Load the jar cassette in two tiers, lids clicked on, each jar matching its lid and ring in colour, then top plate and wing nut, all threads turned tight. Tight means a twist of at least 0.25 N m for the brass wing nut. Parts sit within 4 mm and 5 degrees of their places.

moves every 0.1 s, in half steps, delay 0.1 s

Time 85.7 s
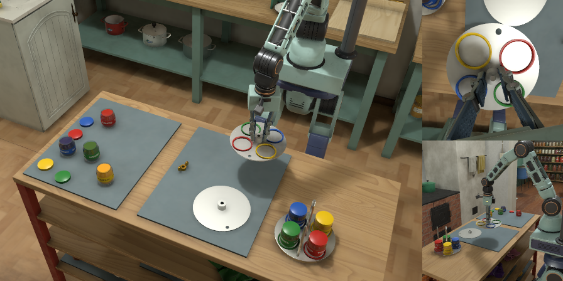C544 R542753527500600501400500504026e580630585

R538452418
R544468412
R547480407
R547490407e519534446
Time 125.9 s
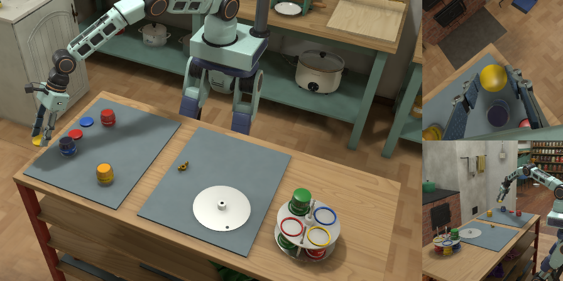C544 R357771540462587468435500576053e452677606

B500523500
B500527500
B500530500
B500532500
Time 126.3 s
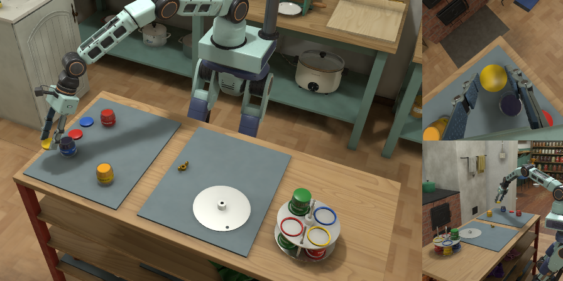C544 R366771536462587468435500576053e460677602

B500534500
B500536500
B500537500
B499537500
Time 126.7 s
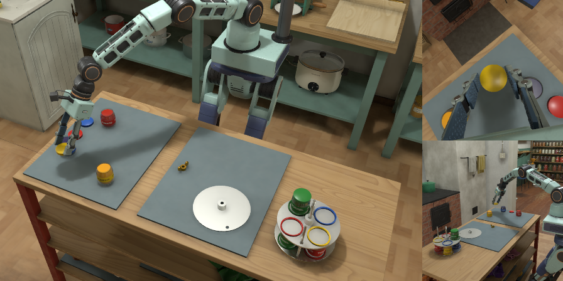C544 R380771530462587468435500576053e474677596

B499535500
B500533500
B500531500
B500528500
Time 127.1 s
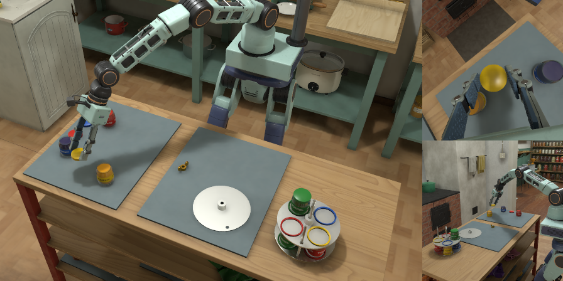C544 R394771524462587468435500576053e488677590

B500524500
B500519500
B500514500
B500509500
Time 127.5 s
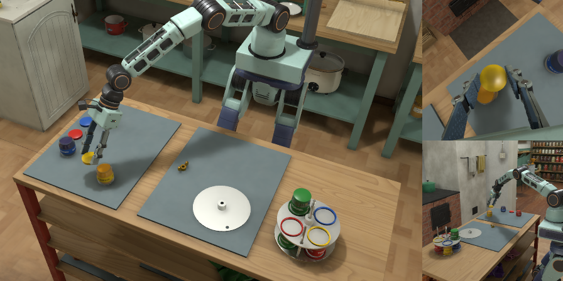C544 R403771520462587468435499576053e498677586

hold
hold
hold
hold
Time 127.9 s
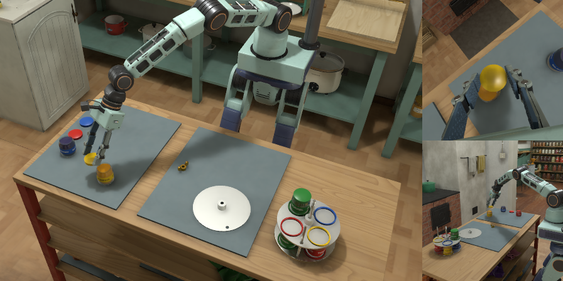C544 R404771519462587468435500576053e500677585

hold
R517500499
R534502497
R541514494
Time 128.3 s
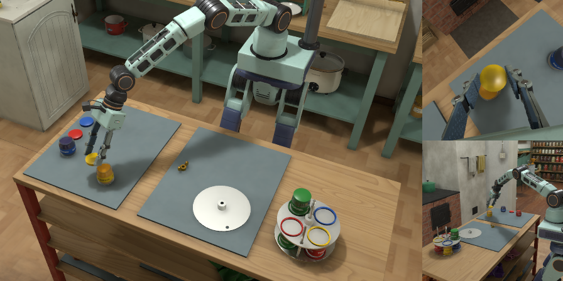C544 R407771519462587468435500576053e500675585

R535526496
R520532498
R507528500
R502522501
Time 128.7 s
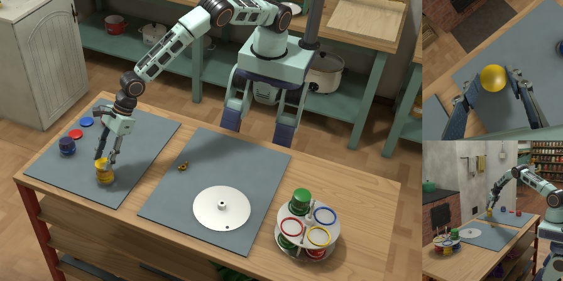C544 R413776518462587468435499576053e504673583

R499516502
R499512502
R500510500500500500510
R500504500500500500509
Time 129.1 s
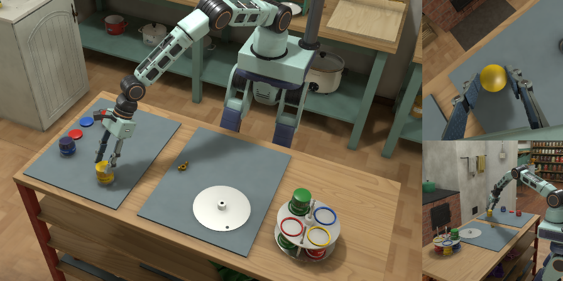C544 R413780518462587468435500576053e503675583

hold
hold
R500496500
R499486497
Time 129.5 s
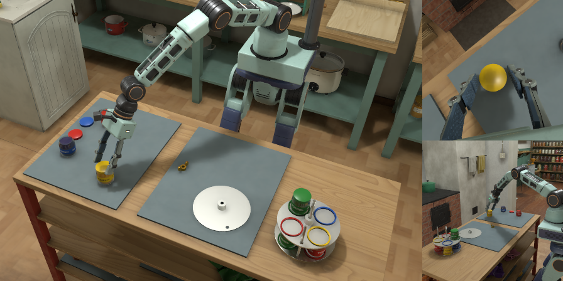C544 R413780518462587468435500576062e503675583

R498476496
R496478495
R495490497
hold
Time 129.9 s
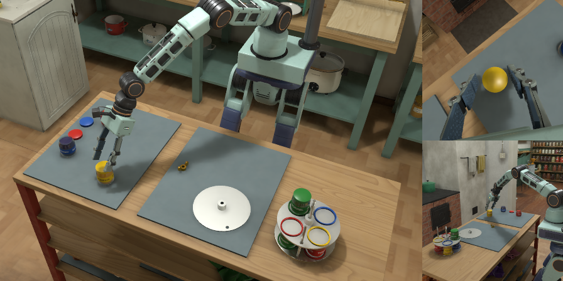C544 R412776517462587468435500576062e503674583

hold
R499500502500500500478
hold
hold
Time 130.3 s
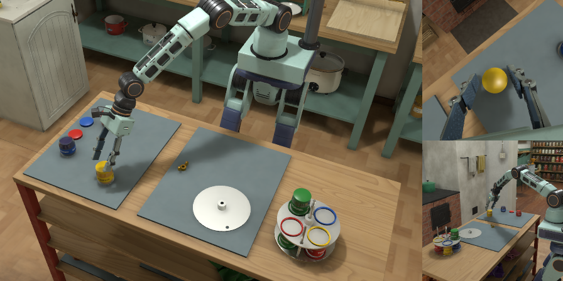C544 R412776517462587468435500576057e503674583

hold
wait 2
R500502500
R500506500
R500508500
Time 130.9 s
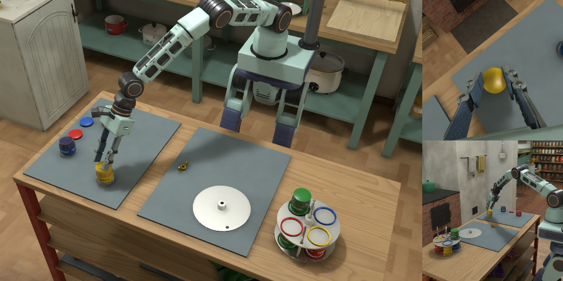C544 R412776517462587468435500576040e503674583

R500510500
R502512501
R505526503
R509540505
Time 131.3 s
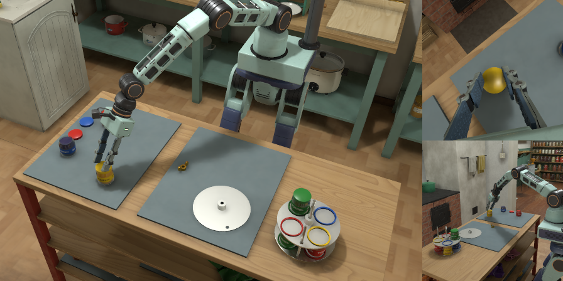C544 R412777517461586468435500576040e503675583

R509542505
hold
hold
R503518502
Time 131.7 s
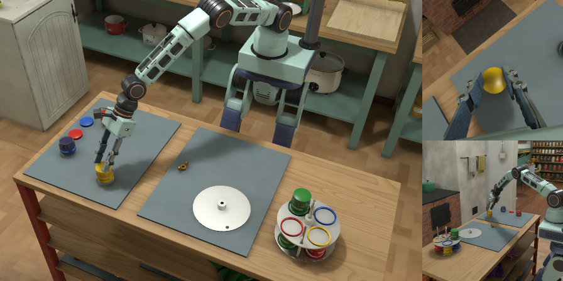C544 R412778517460585466435499576041e503674583

R502498501506500494524
R502494501
hold
hold
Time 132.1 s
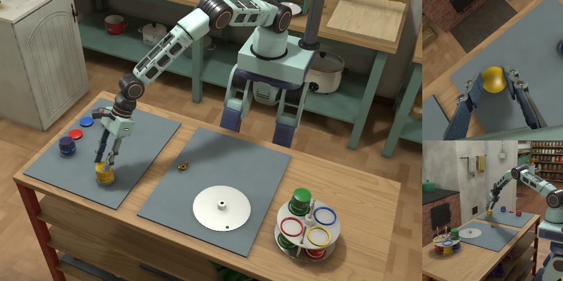C544 R412777518462587468435499576048e503674583

hold
hold
R500502500
R503512502
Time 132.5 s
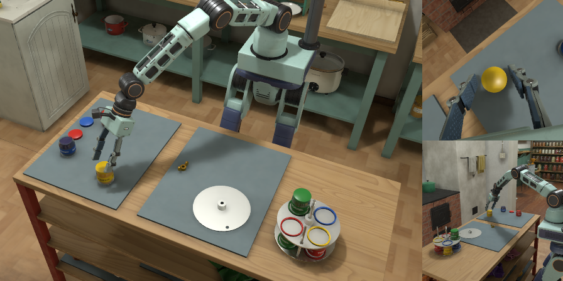C544 R412777518462587468435499576065e503674583

R505520503
R502516504
R500508500
hold
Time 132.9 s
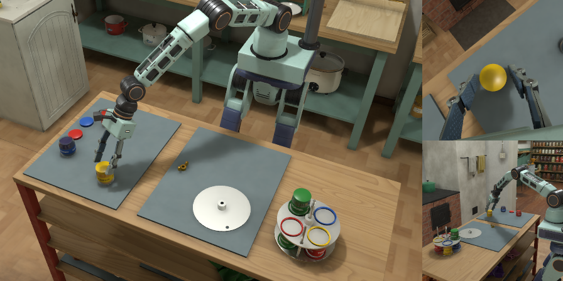C544 R413780518462587468435499576065e503675582

hold
R500500500500500500475
hold
hold
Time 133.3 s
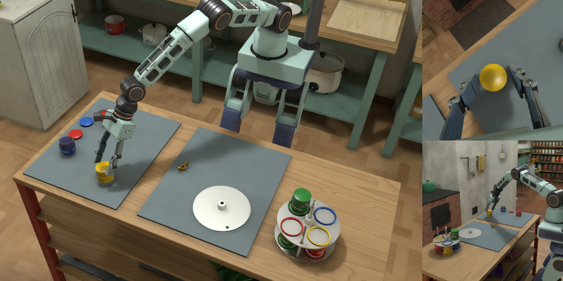C544 R413781518462587468435499576059e503675582

hold
hold
hold
R500496500
R500478500500498500500
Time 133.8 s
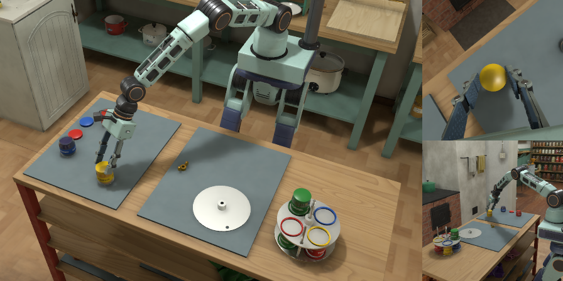C544 R413781518462587468435499576053e503675582

R500452500
R503418499497496501500
R509400496500492500500
R518392490500490500500
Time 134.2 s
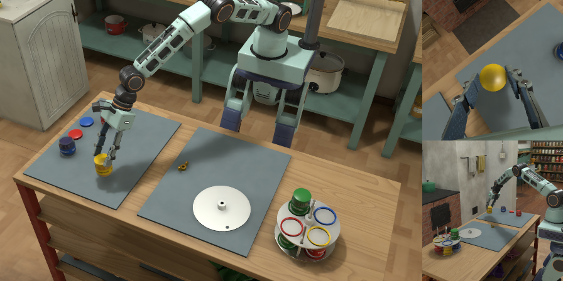C544 R413768518463587467433500574053e504669584

R530396481500490500500
R547408473500490500500
R561418465500490500500
R578438456500490500500
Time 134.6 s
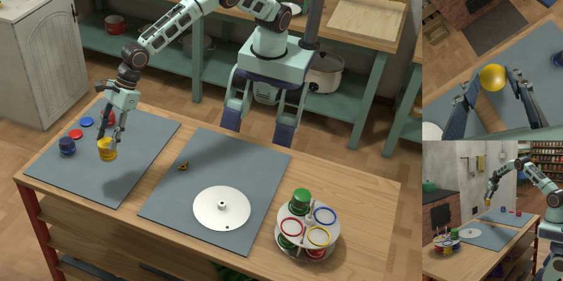C544 R421747513465587464428500569053e511658588

R588456451500490500500
R592474448500490500500
R593486447500492500500
R594494445500490500500e552488480
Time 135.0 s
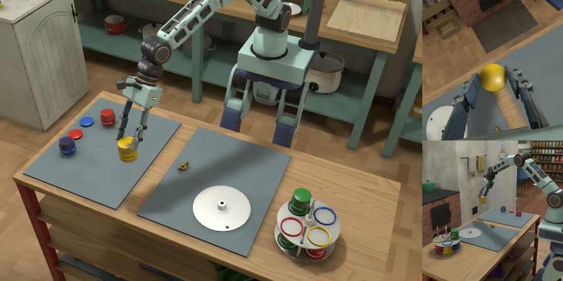C544 R440738503468587462423499564053e522649587

R596498446501490498500
R596498446501490498500
R596500446500490500500
R596500446498490499500
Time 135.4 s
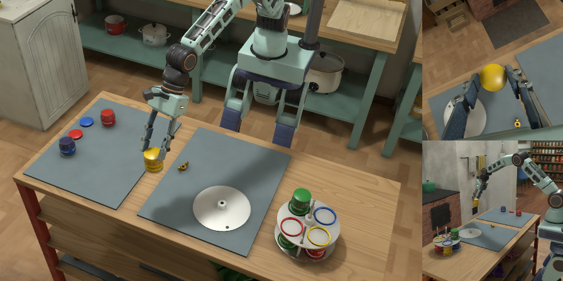C544 R461738490471587460418499558053e533647583

R593498447498490499500
R596498446500490500500
R596500446500490500500
R597500444500490500500
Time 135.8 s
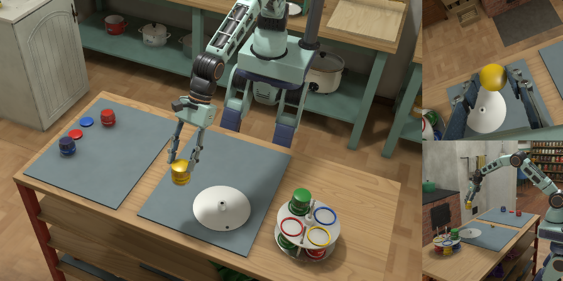C544 R482738478474587458414499552053e542647579

R596498446498490499500
R596498446498490499500
R596498446500490500500
R596500446500490500500
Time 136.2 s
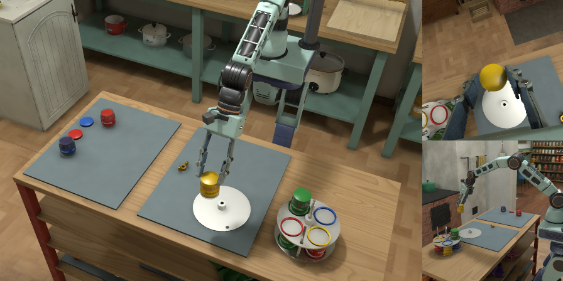C544 R503738466477587456411500545053e551650575

R598498447498490499500
R596498446498490499500
R596498446498490499500
R596500446500490500500
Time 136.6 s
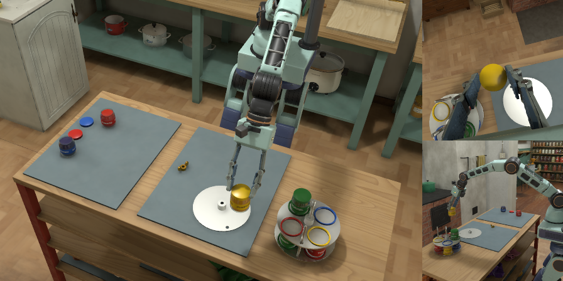C544 R524738454481587454408500539053e559656570

R595498448499490502500
R596498446497490501500
R597498449498490499500
R598500454498490499500
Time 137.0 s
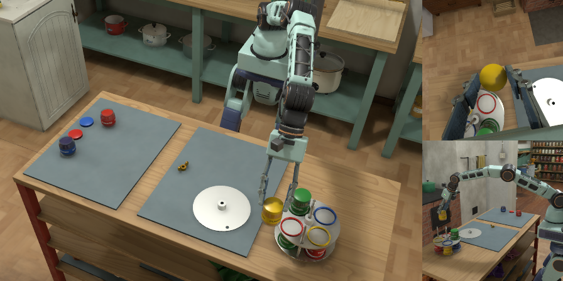C544 R545738443483587453405499532053e566666564

R602498466498490499500
R603496488498490499500
R599498511498490499500
R584512535498492499500
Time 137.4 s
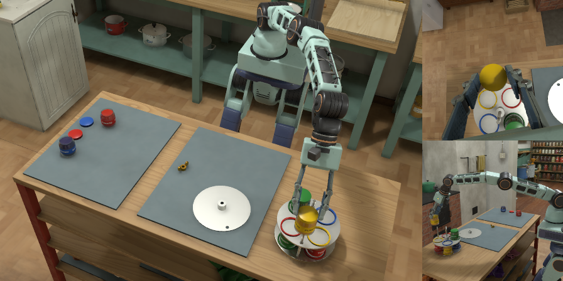C544 R567739438487587452403500525053e572678559

R567534548500492500500e556440539
R542564539500492500500
R523582523500492500500
R509580512503494499500
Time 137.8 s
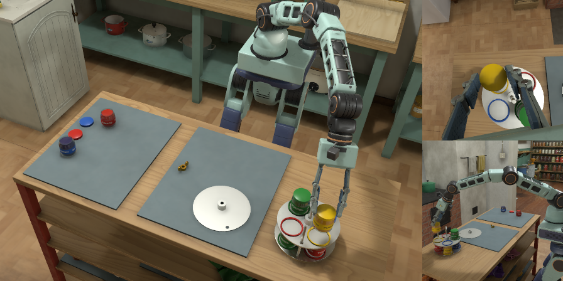C544 R580748446490586450402500519053e583668566

R504556505503496499500
R502534501500498500500
R500524500
R499516502
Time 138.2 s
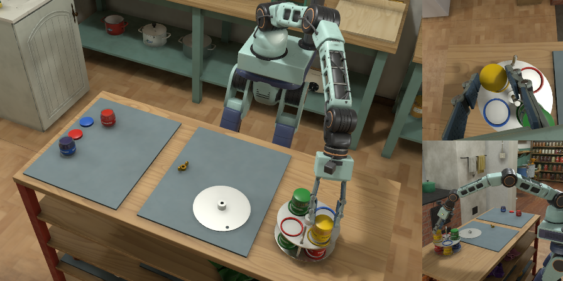C544 R581760446492586450401500516053e584671564

R499508502
R500502500
hold
hold
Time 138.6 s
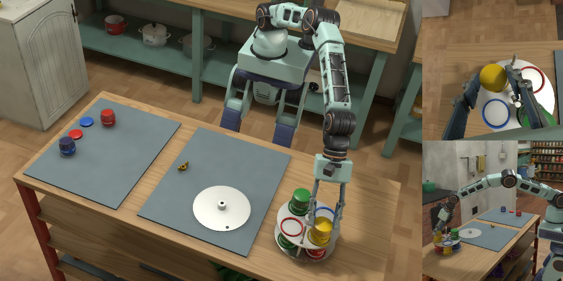C544 R581762446491586451401500516053e584672564

R500502500500500500514
hold
hold
hold
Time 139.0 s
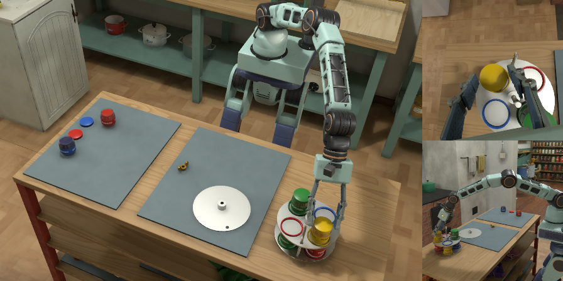C544 R581762446491587451401499516067e584672564

R500496500
R499476502
R495454504500502500500
R478436517500506500500
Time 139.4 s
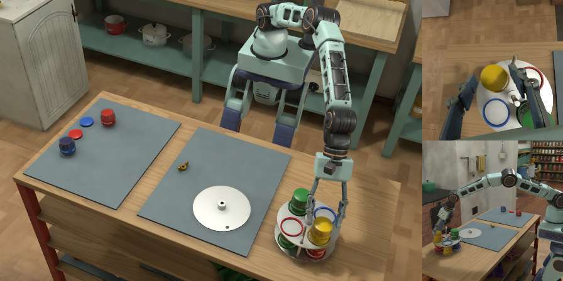C544 R580759447491586451401500517067e584671564

R458430531500510500500
R434440547500512500500
R421460557502512501500
R413480562502512501500
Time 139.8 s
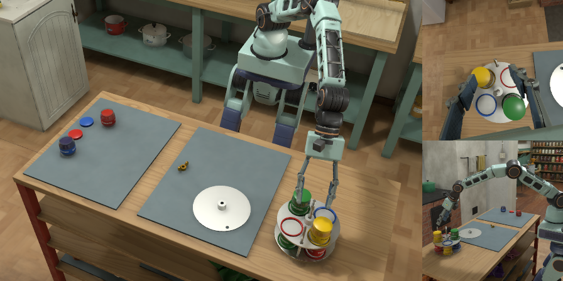C544 R570745455488586451403500524067e582659571

R411488565500514500500
R408494566500514500500
R411498565503512499500
R412502564503512499500
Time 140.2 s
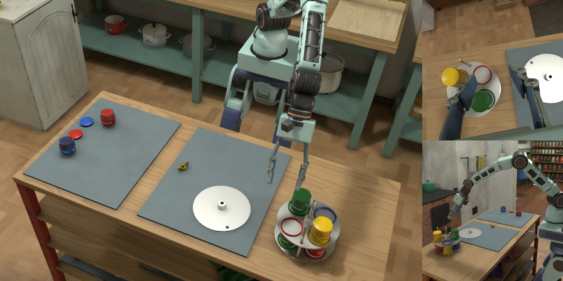C544 R550743469483586452406500533067e576646580

R410502563502512501500
R412500564502512501500
R411500565502514501500
R409500564502514501500
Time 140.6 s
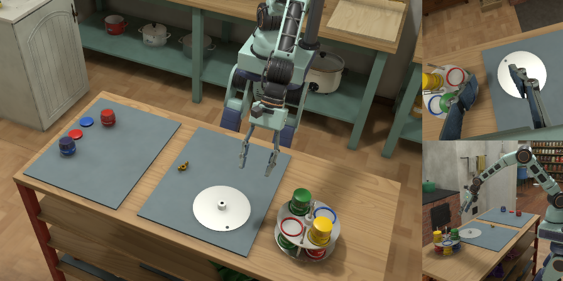C544 R531743483479586454409500541067e568639587

R408500566502512501500
R408500566500512500500
R409500564500512500500
R412500564502512501500
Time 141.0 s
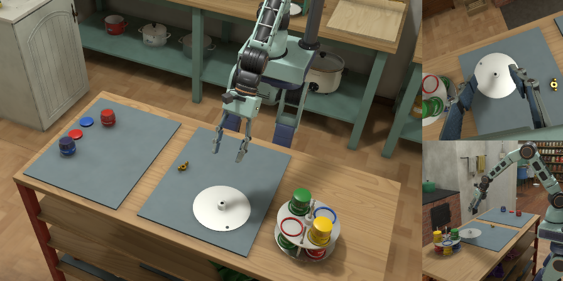C544 R511743498475586456413500550067e561633593

R411500565502512501500
R409500564500514500500
R408500566500514500500
R411502565500512500500
